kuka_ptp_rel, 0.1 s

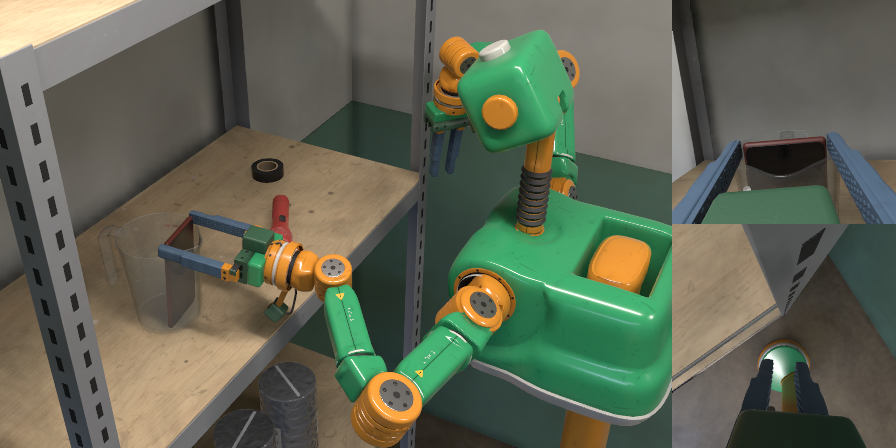R joints 163 43 -116 106 -44 105 -84, 274 -181 62, 13 -10 -99, -64 -76 -1, 20. L joints 120 90 -96 135 20 -57 74, 460 316 154, 98 17 11, 17 -98 0, 80. Torso joints 929. Camera -247 1095 847, 42 -72 -55, -87 -49 -2

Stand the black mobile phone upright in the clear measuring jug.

; hold
